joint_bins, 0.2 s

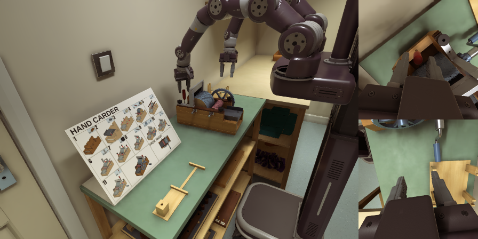R joints 6 46 0 110 30 30 -129, 445 -176 207, -4 26 -97, 99 10 -1, 50. L joints -8 50 24 62 18 32 -51, 591 73 182, 17 -19 -97, -71 -71 1, 36. Torso joints 821. Base. Camera -5 954 581, 52 -71 -48, -83 -56 -7

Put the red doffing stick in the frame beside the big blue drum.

128 128 128 128 128 128 128 136 128 106 129 143 125 133 131 135 128 128 128 128
